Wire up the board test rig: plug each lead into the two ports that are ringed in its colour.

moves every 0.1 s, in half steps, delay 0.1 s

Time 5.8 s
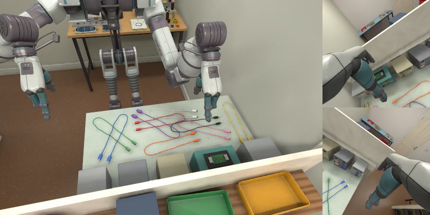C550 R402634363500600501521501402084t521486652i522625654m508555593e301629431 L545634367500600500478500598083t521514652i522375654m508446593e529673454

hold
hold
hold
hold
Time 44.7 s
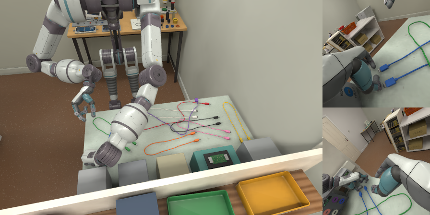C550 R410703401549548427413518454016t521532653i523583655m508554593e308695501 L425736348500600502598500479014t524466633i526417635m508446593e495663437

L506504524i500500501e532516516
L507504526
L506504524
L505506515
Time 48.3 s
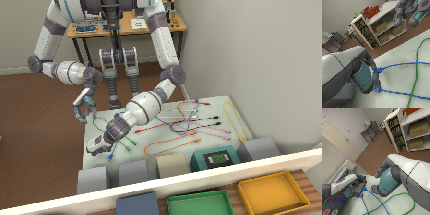C550 R413706397548547427413518454016t521532653i523583655m508554593e310696499 L430728361500600501595500530003t524459633i527427635m509445578e523675453

R542544445e550528470 L511496521500462500500
R541548441e549526465 L511498523500462500500
R539548446e545522470 L509496521500466500500
R531546456e540518479 L510498519500470500500
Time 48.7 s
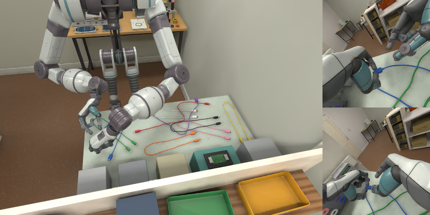C550 R421715386549547427413518454016t521532653i523583655m508554593e320701494 L432727365499600501585500553003t524459633i527427635m509445578e530679461

R522538470e528512487 L506496513500482500500
R513530481e518508492
R508518490
hold
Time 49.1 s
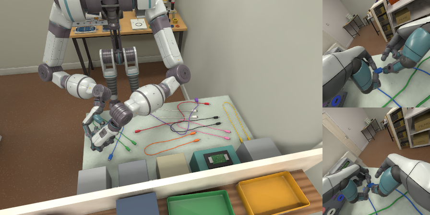C550 R425722380549547427413518454016t521532653i523583655m508554593e326704490 L434726367499600501578500562003t524459633i527427635m509445578e532682465

hold
hold
R500502500
hold
R503506497501500492500e504504512
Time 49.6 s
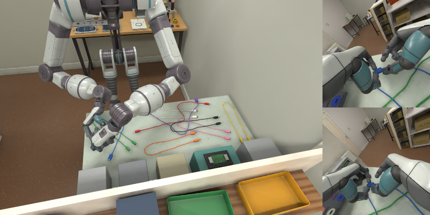C550 R426723380549548427413518454016t521532653i523583655m508554593e327704490 L434726367499600501578500562003t524459633i527427635m509445578e532682465

R507512492499498480500e512514537
R511520487499498470500e522522555
R513524488497496467500e530526562
R514516486497498473500e532524551
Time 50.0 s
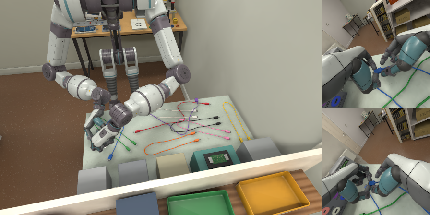C550 R428725378556540427417531453016t521532653i523583655m508554593e330707496 L434726367499600501578500562003t524459633i527427635m509445578e532682465

R513510488e532520533 L502500501
R511500489500500496500e526512516
Re514506507
Rt501500501
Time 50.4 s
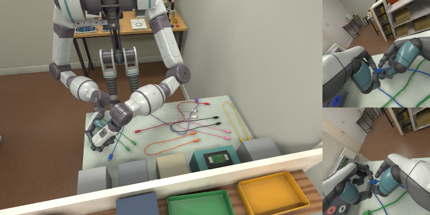C550 R430726375560534427421538452016t520533653i523583655m508554593e336711503 L434726367499600501578500562003t523459632i527427635m509445578e532682465

hold
Rt501502500i500497500
Rt501505500i500496500
Rt501505500i500496500
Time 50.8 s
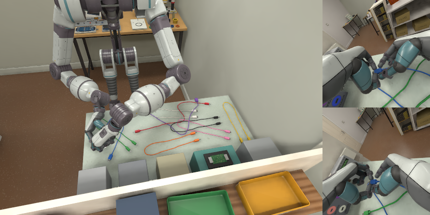C550 R430726376560534427421538452015t520533653i523582655m508554593e336711503 L434726367499600501579500562003t523459632i527427635m509445578e532682465

Ri500495500
Rt501505500i500495500
Rt501506500
Rt501506500i500495500
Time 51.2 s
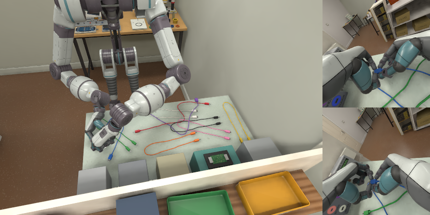C550 R430726376560534427421538452009t520536654i524576655m508554593e336711503 L434726367499600501578500562003t523459632i527427635m509445578e532682465

Rt501507499i500495500
Rt502508499i501497500 Lt503495499
Ri501495499
Rt503512497i502490497m500500497
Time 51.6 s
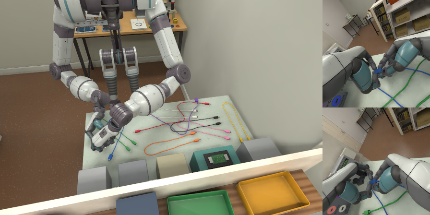C550 R430726376560534427421538452005t519540654i524574656m508554593e336711503 L434726367499600501578500562003t523459633i527427635m509445578e532682465

Rt503517495i502484495m500499496
Rt503518495
Ri502484495m500500496
Rm500500496
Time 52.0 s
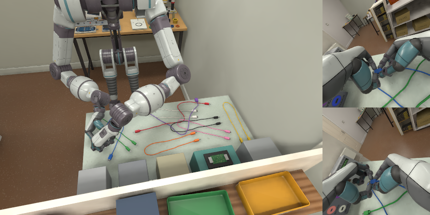C550 R430726376560534427421538452002t518541653i524573655m508554589e336711503 L434726367499600501578500562003t523459633i527427635m509445578e532682465

Rm500500496
Rm500500496
Rt504520494i503482493m500500496 Lt502496499i500505498
Rt505523493i504478492m500500496 Lt501499499i500502499
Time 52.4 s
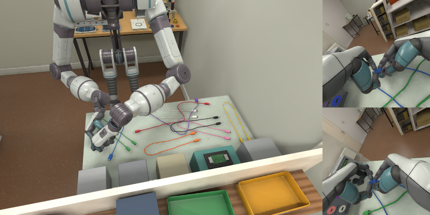C550 R430726376560534427421538452002t518541654i524573655m508554584e336711503 L434726367499600501578500562003t523459633i527427635m509445578e532682465

Rt505524492i504478491m500500496 Lt500501500i500499500
Rm500501497
Lt500501500i500499500
Li500499500
Lt501504500i500497499
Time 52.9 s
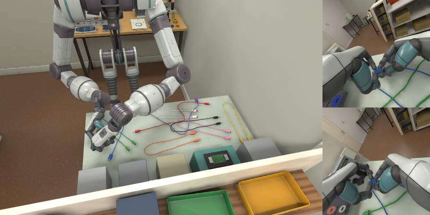C550 R430726376560534427421538452002t518542653i524573655m509555579e336711503 L434726367499600501578500562005t522460633i527425636m509445578e532682465

Lt501507501i499493499m500501504
Lt502508501i499494500m500501507
Lt503507501m500500507
L500498500m500500508
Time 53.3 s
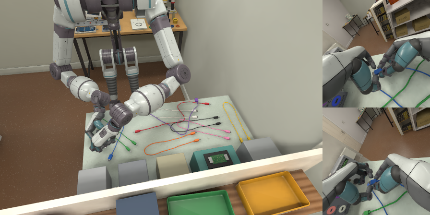C550 R430726376560534427421538452001t517542653i524573655m509555579e336711503 L434726367499600501578500562013t523466633i526419635m509446583e532682465

L507484492m500500507
R499498497 L518468487500498500500t502500500m500500506
R494492493e503502503 L538454491500494500500t501498500m500500504
R490486488500502500500e514506509 L556452504500488500500t499496500
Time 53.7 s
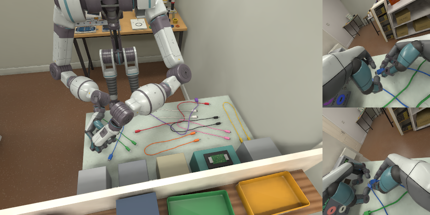C550 R430726375560534427421538452002t518542653i524573655m509555579e336711503 L436722366499600501578500563016t525469633i526419635m509446591e533680464

R490484471500510504500e552520504 L578452521500478500500
R495486451502522511500e580524481 L592454534500470500500
R500490432504532517500e601524452 L600460546500466500500
R502488422504536518500e611518432 L601460549500464500500t500499500
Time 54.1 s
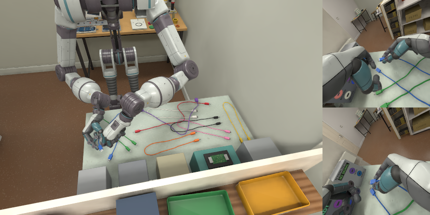C550 R428723368551537423415534460002t518542653i524573655m509555579e344714503 L452713371499600501567500575013t524466633i526419635m509446593e544679470

R503498418506538519500e608508417 L601466550503464499500
R506504421506540517500e601498407 L598468552503464499500
R509506424504536517500e596490410 L599462550501464498500
R512514434505530515500e589486427 L597466549501466498500
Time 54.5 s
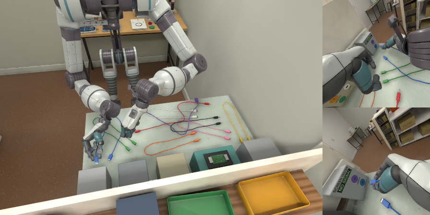C550 R427723351525545414404524484002t519542653i524573655m509555579e364716488 L472705381498600500546501589012t524465633i526419635m509446593e559677485

R511520448503520510500e564488449 L588470544503470499500
R510514463 L575472539502474501500
R503514482 L559480531503480499500
R499504491 L545482523501486498500
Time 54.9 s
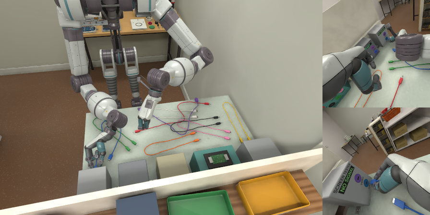C550 R429727342513547413402519496002t519542653i524573655m509555579e377713477 L489699389497600500527500596012t524465633i526419635m509446593e570673498

L526488512
L512496507
hold
hold
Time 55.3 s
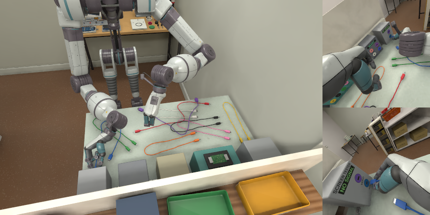C550 R429727341513547413402519496002t519542653i524573655m509555579e378713476 L494697392498600500523500597012t524465633i526419635m509446593e574671503

hold
hold
R500500496499496497500
R497502490496492492500
R494502487495492490500
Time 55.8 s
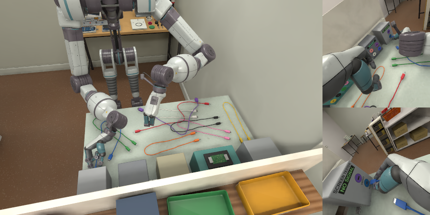C550 R429727341514547413402520495002t519542653i524573655m509555579e377713476 L494697392498600500523500597012t524465633i526419635m509446593e574671503

R493502489495492490500
R497500490
R499500491
R503500493
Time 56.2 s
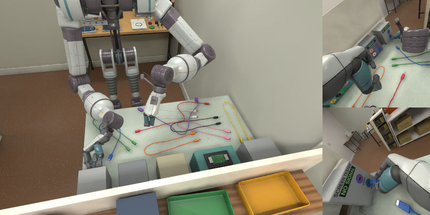C550 R428727339521543412404525489002t519542653i524573655m509555579e374713477 L494697392498600500523500597012t524465633i526419635m509446593e574671502

R503500493
R502500494
R502498494
hold
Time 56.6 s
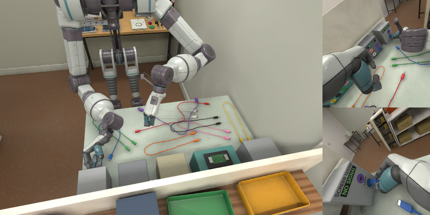C550 R428727337521543412404525489002t518542653i524573655m509555579e375713476 L494697392498600500523500597012t524465633i526419635m509446593e574671502

L501502498
hold
hold
hold
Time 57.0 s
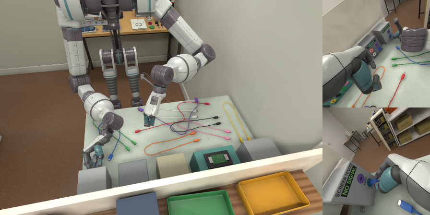C550 R428727337521543412404525489002t518542653i524573655m509555579e375713476 L494697392498600500523500597012t524465633i526419635m509446593e574671502

R501502496498500493500t506524492i504475491m500501499 L500500500
R501502496496500488500i504475490
R501502496496500488500
R502500494495500490500e494500500
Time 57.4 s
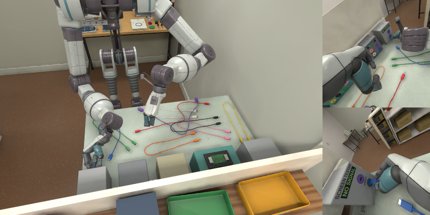C550 R429727337523541412405530489002t518542653i524573655m509556579e375713477 L494697392498600500523500597012t524465633i526419635m509446593e574671502

R504498491497500490500
R506496485499498491500
R508496484499498491500
R507498481499500491500
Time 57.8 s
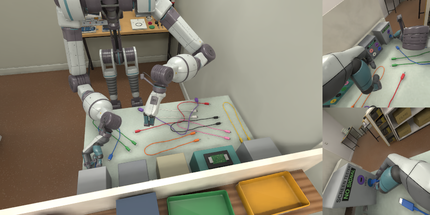C550 R429727337526538411407536489002t517543653i524573655m509556579e374713477 L494697392498600500523500597012t524465633i526419635m509446593e574671502

R507498481501500492500
R508498479500498494500
R507498481501498498500
R508498484499498502500
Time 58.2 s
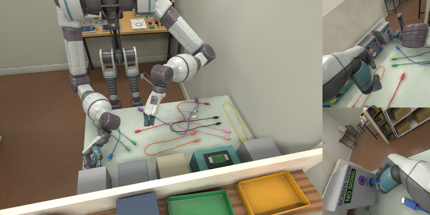C550 R429727335527538411409540489002t516543653i524573655m509556579e375713477 L494697392499600500523500597012t524465633i526419635m509446593e574671502

hold
R507498486497500501500
hold
hold
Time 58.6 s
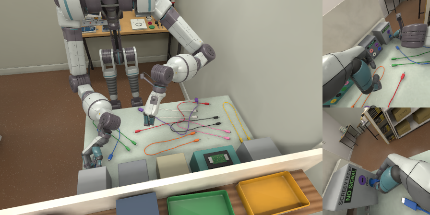C550 R429727335526538411408539489001t516544653i524574655m509556579e375713476 L494697392499600500523500597012t524465633i526419635m509446593e574671502

R506500489
R505500493
R503500497
R501500498
R501500498
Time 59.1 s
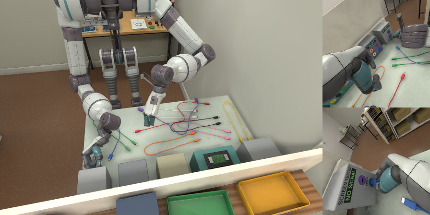C550 R429727336526538411408539489001t516543653i524574655m509556579e375713477 L494697392498600500523500597012t524465633i526419635m509446593e574671502

R503500499t507524492
Rt506517495i503482494m500500502
Rt505503499i501496498m500498508
Rt504494500i499506499m500497510
Rt505493500i499507499m500499510
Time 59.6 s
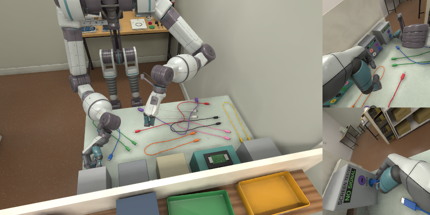C550 R429727336526538411408539489002t517542653i524574655m509555581e375713477 L494697392498600500523500597012t524465633i526419635m509446593e574671502

Rt505493500i499507500m500500506
Rt502496500m500501504
Rt500499500i500501500m500501504
Ri500499500
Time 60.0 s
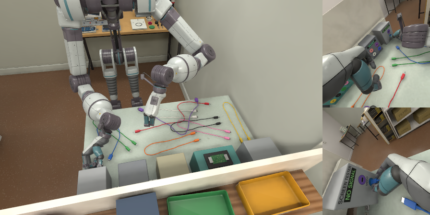C550 R429727336527538411408539489012t522535653i523582655m509554591e375713477 L494697392498600500523500597012t524465633i526419635m509446593e574671502

hold
hold
hold
R497484514
R494470528e484504515
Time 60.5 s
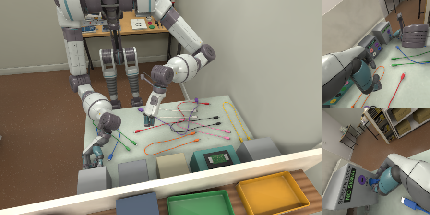C550 R429727336527538411408539489012t522535653i523581655m509555594e375713477 L494697392498600500523500597012t524465633i526419635m509446593e574671502

R490454543e477506521
R487448551m500500499
R486444561
R486444565e477508538
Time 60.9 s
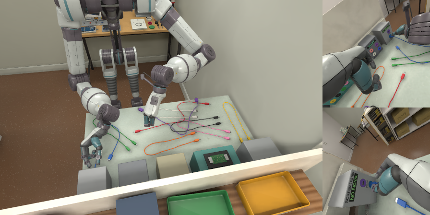C550 R427718345527538411409539489012t522535653i523581655m509555594e371715481 L494697392498600500523500597012t524465633i526419635m509446593e574671502

R486452565e476506536
R487458557
R490468545
R494474534
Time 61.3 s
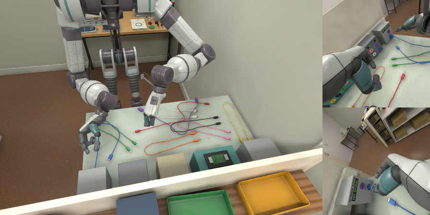C550 R424708357527538411409539489012t522535653i523581655m509555593e367716489 L494697392498600500523500597012t524465633i526419635m509446593e574671503

R497486520
R499494508
R499500502
hold
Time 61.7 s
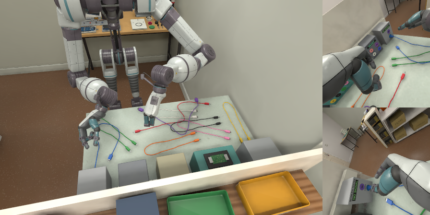C550 R424705361527538411408539489012t522535653i523581655m509555593e366717492 L494697392498600500523500597012t524465633i526419635m509446593e574671502

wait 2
Rt500499501i500502501
Rt499489503i498514503
Rt499472503i498529502
Rt500460500i499537499
Rt501462496i500534495
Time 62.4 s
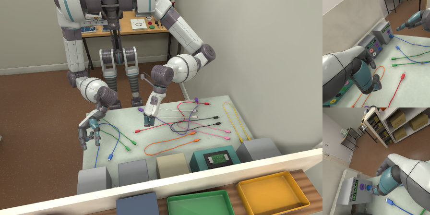C550 R424705361527538411408539489040t521518656i521601658m509555593e366717492 L494697392498600500523500597012t524465633i526419635m509446593e574671502

Ri501522495
Rt500489497i500511497
hold
hold
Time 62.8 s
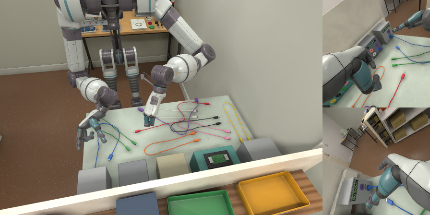C550 R424705361527538411408539489086t521487652i522630652m509555593e366717492 L494697392498600500523500597012t524465633i526419635m509446593e574671502

hold
L505498498
L515494493e497506503
L528488487498500499500e494510504
L539486482499500497500e491516507
L553480477497500497500e489516507
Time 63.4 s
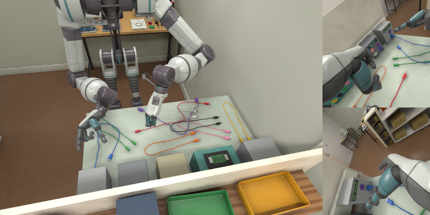C550 R424706361527538411408539489086t521486652i522630653m509555593e366717492 L497696390499600500523500597012t524465633i526419635m509446593e573672503

L567478476498498495500e486520510
L579478478e484522513
L591476480500500496500e484524515
L603480487500500496500e482528519
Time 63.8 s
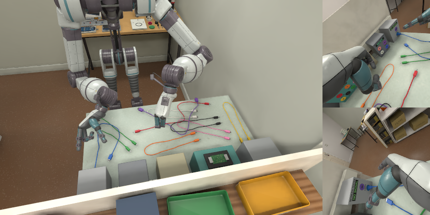C550 R424705361527538411409539489086t521486652i522630653m509555593e366717492 L510692386501600499522501598012t524465633i526419635m509446593e571676505

L614486493e481532523
L621486502e480532525
L627490513e480530525
L629498525e479530528
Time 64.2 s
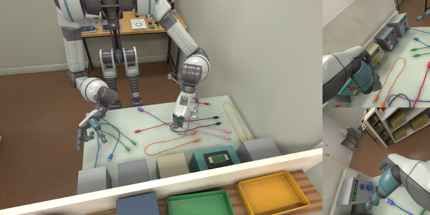C550 R424705361527537411409539489086t521486652i522630653m509555593e366717492 L532688385502600499522501598012t524465633i526419635m509446593e567682509

L629506533503500499500e477530528
L627508543e479526528
L620516549502500501500e479526528
L612520555502500501500e481524529
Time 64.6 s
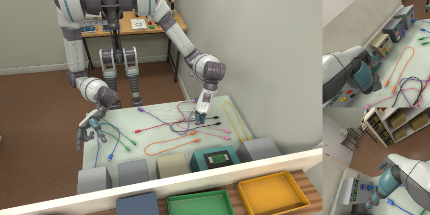C550 R424705361527537411409539489086t521486652i522630653m509555593e366717492 L558689391502600500522500597012t524465633i526419635m509446593e563688516

L600520557502500501500e483520528
L587522558502500501500e484518526
L575520556502500501500e486516525
L561520548501500503500e489512519
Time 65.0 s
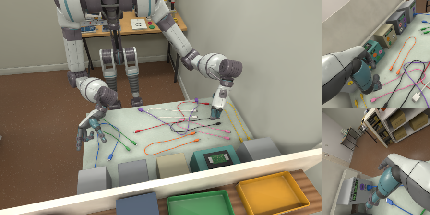C550 R424705361527537411409539489086t521486652i522630653m509555593e366717492 L579693403500600500522500597012t524465633i526419635m509446593e559692522

L545516538e493508514
L533512527e494506511
L518506515
hold
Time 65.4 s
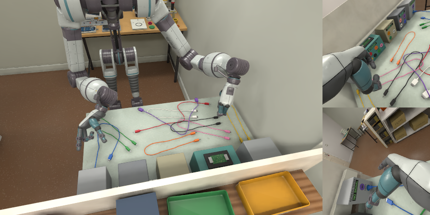C550 R424705361527538411408539489086t521486652i522630653m509555593e366717492 L589697411498600500523500597012t524465633i526419635m509446593e557695525

hold
hold
R512506507504494501500t500503501i500490502e494498498
R524510515507488503500t500506501i500486502e492498499
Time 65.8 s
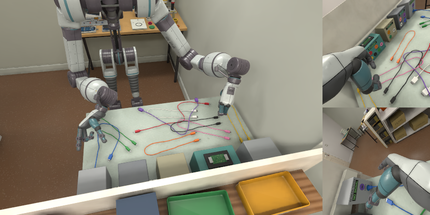C550 R424705361527537411408539489086t521486652i522630653m509555593e366717492 L589697412498600500522500597012t524465633i526419635m509446593e557695525

R532512518509484504500t500509501i500485501e492498499
R530514518511484504500t500511500i500488500e492500499
R530512518512482507500t500511500i500489500
R528512517512480507500t500511500i500489497
